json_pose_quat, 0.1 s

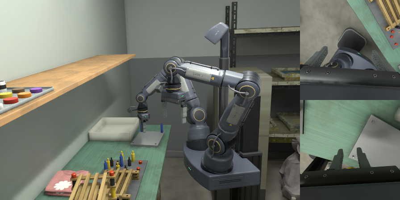R 368 -392 140, 0 0 -100, 15 -99 0, 33. L 297 241 410, 0 0 -100, 50 -87 0, 110. Base. Camera 556 1429 793, -13 -96 -24, -99 14 -4
{"right": {"position": [0.368, -0.392, 0.140], "rotation": [0.001, 0.997, 0.076, -0.001], "gripper": 0.033}, "left": {"position": [0.297, 0.241, 0.410], "rotation": [0.001, 0.966, 0.258, 0.000], "gripper": 0.110}, "base": [0.000, 0.000, 0.000]}

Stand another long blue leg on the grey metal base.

{"right": {"position": [0.401, -0.345, 0.137], "rotation": [0.001, 0.997, 0.082, 0.000]}, "left": {"rotation": [0.002, 0.966, 0.258, 0.000]}}
